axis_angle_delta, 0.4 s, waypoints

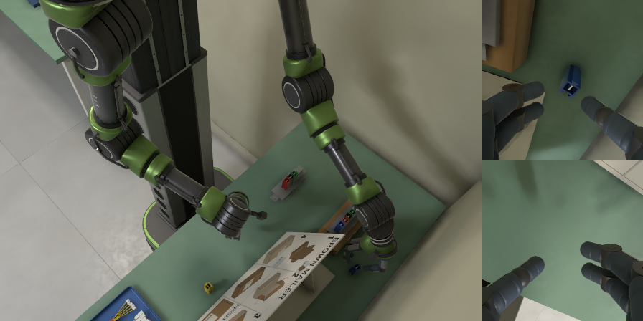R 280 -107 864, 0 1 -100, 55 -83 -1, 35, tips 0 -27 146, 12 26 147, -12 26 147. L 608 56 858, -8 -20 -98, 98 18 -12, 35, tips 0 27 145, 12 -26 147, -12 -26 147. Base. Camera 597 -458 2019, -34 39 -86, 72 69 2

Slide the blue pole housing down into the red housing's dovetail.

right position: 0.0 0.0 0.0; gripper: 3.6; thumb: 0.0 0.0 -0.1; index: 0.0 0.0 0.0; middle: 0.0 0.0 0.0
left position: 0.5 -0.3 -0.9; rotation: 0.02 -0.06 -1.00 7.8; gripper: 3.6; thumb: 0.0 0.0 0.0; index: 0.0 0.0 0.0; middle: 0.0 0.0 0.0
base: 0.0 0.0 0.0
